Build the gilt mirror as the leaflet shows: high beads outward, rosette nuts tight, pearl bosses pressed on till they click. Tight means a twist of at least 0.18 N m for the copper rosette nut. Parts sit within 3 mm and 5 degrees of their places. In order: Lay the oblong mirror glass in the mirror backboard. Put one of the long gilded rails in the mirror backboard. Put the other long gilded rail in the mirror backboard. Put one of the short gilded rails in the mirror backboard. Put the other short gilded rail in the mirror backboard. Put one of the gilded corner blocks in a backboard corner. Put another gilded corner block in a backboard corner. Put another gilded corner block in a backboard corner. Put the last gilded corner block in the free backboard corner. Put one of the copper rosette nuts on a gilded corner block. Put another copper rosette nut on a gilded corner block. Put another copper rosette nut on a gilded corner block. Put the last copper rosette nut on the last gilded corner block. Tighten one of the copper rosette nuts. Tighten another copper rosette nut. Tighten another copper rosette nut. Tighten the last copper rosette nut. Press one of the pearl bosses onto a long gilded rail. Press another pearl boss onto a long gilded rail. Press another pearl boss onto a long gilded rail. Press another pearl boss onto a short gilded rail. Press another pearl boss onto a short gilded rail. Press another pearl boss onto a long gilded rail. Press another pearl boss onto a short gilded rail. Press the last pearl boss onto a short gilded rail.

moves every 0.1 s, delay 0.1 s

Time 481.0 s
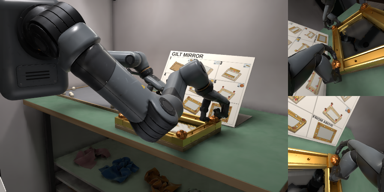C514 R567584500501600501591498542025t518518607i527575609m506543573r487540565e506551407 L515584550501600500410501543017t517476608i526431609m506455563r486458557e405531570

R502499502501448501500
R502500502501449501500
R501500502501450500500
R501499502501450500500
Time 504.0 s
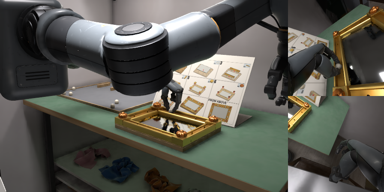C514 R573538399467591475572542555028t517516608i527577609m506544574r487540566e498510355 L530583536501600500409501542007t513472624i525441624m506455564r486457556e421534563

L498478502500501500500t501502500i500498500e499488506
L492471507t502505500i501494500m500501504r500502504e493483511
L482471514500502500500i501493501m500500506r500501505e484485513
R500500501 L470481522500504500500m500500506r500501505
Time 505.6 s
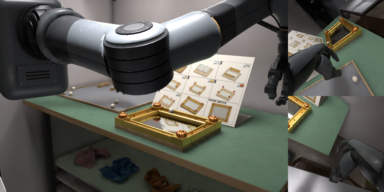C514 R573538399467591475572542555028t517516608i527577609m506544574r487540566e498510355 L472572569501600500421501561016t516476624i525432625m506456575r487460566e369509572

L488522504
L495515501
hold
hold
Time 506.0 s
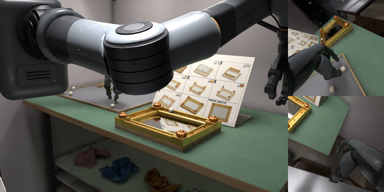C514 R573538399467591475572542555028t517516608i527577609m506544574r487540566e498510355 L465581572500600500423500563016t516476624i525432625m506456575r487460566e365509571

hold
L500504501
L499508501
L499512500
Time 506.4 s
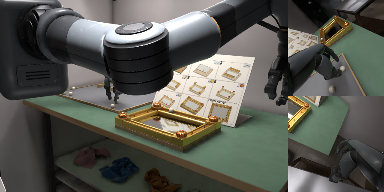C514 R573538399467591475572542555028t517516608i527577609m506544574r487540566e498510355 L464582572500600500423500563016t516476624i525432625m506456575r487460566e365510571

L500515500
L500514500
L500510500e503501501
L500507499e502499501
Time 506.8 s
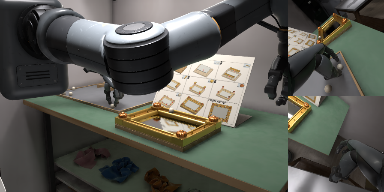C514 R573538399467591475572542555028t517516608i527577609m506544574r487540566e498510355 L464588572500600500423500563016t516476624i525432625m506456575r487460566e366513571

L500504500e500501500
Le501502500
hold
hold
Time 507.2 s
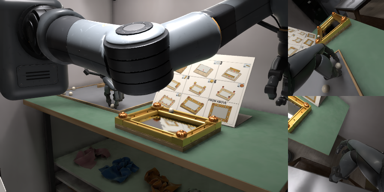C514 R573538399467591475572542555028t517516608i527577609m506544574r487540566e498510355 L464590572500600500423500563016t516476624i525432625m506456575r487460566e366513571

hold
Lt500494500i499505500
Lt500489500
Lt500495500i499506500
Lt500495500i499506500
Lt501498499i500504499
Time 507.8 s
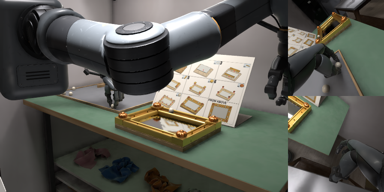C514 R573538399467591475572542555028t517516608i527577609m506544574r487540566e498510355 L464590572500600500423500563007t516469624i525436625m506456575r487460566e366513571

Lt501493498i499506498m500500498r500500499
Lt501489496i499509496m500500497r500500497
Lm500500497
Lt502489497i499510496m500500497r500500497
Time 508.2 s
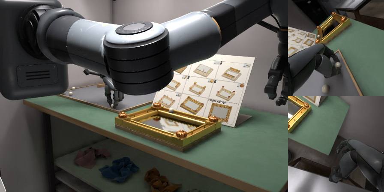C514 R573538399467591475572542555028t517516608i527577609m506544574r487540566e498510355 L464590572500600500423500563005t516469623i525438625m506456573r487460565e366513571

Li499510497m500500497r500500497
Lm500500497
Lm500500497r500500497
L500493500
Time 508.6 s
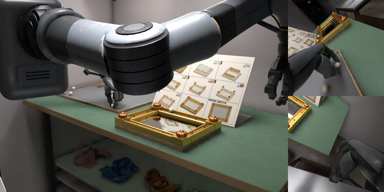C514 R573538399467591475572542555028t517516608i527577609m506544574r487540566e498510355 L464590572500600500423500563005t515468623i525438625m506456569r487459561e366513571

L500481500t504490498m500500497r500499497
L503469497
L508460492500499500500m500500497r500499498
L517463482500498500500t503493498i500507498m500499498r500499499
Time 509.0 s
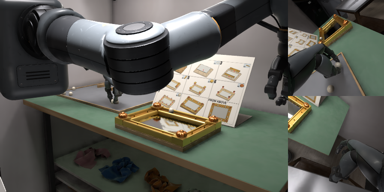C514 R573538399467591475572542555028t517516608i527577609m506544574r487540566e498510355 L465582572500600500422500563005t516468623i525438625m506456566r487459558e365509571

L528476471500497500500t502495499i499505499m500499499r500499500
L535488464500497500500m500500501r500500501
L535496460500497500500m500501502r500500502
L534499458500496500500t502493498m500501502
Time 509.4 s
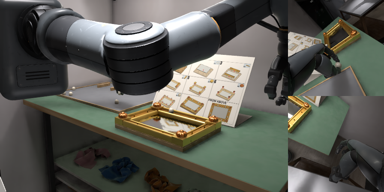C514 R573538399467591475572542555028t517516608i527577609m506544574r487540566e498510355 L476570560500600500420500560006t516469624i525438625m506455564r487458557e371510573

L532500457500496500500t502492498i499507498m500500501
L531500456500496499500t502491498i499508498m500499499r500500499
L530500455500496499500t502491498i499509497
L528499454500496499500t502490497i499510496m500500498r500500498
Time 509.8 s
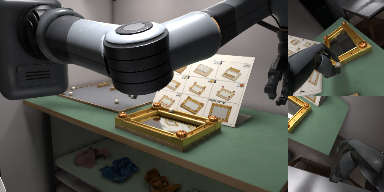C514 R573538399467591475572542555028t517516608i527577609m506544574r487540566e498510355 L491570541500600500417500555005t516468624i525438625m506456566r487458559e385520574

L526499453500496499500t502489497i499511496
L525500452500497499500i499510497m500500499r500499499
L524500452500497499500
L522500451500496499500
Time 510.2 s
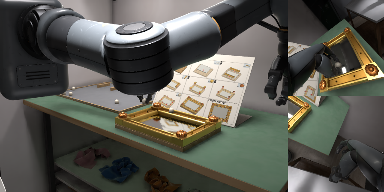C514 R573538399467591475572542555028t517516608i527577609m506544574r487540566e498510355 L503570520500600500414500551005t516468623i525439625m506455564r486458557e402530571

L520500451500496500500
L518499450500497500500
L516500449500497499500
L514504451500497499500
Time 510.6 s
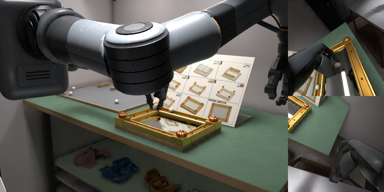C514 R573538399467591475572542555028t517516608i527577609m506544574r487540566e498510355 L512570498500600500411500546005t516468623i525439625m506455564r486457557e419537562

L512510456500497499500
L508517468500497499500
L503523486
L499520498
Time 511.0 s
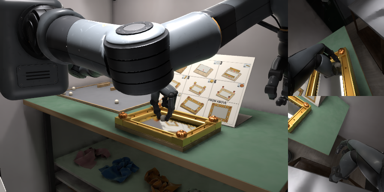C514 R573538399467591475572542555028t517516608i527577609m506544574r487540566e498510355 L518575479501600501409500542005t516468623i525439625m506455564r486457557e431543551

L499510502
hold
hold
hold
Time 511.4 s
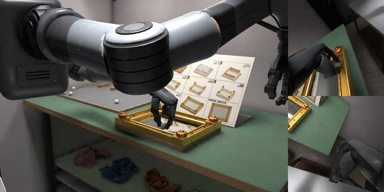C514 R573538399467591475572542555028t517516608i527577609m506544574r487540566e498510355 L518580479501600501409501541005t516468623i525439625m506455564r486457557e430545550

L498501500
L497502500500501500500
L497502500
L499504500
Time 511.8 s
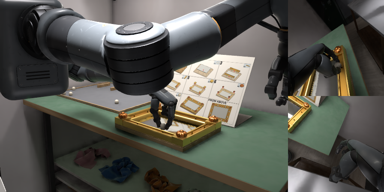C514 R573538399467591475572542555028t517516608i527577609m506544574r487540566e498510355 L517581478501600501409501542005t516468623i525439625m506455564r486457557e429545550

L500504500
L500503500
L500503500
L500503500
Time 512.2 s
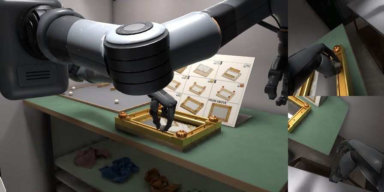C514 R573538399467591475572542555028t517516608i527577609m506544574r487540566e498510355 L517582478501600501409501542005t516468623i525439625m506455564r486457557e429545550

L500503500
L500503500
L500503500
L500503500
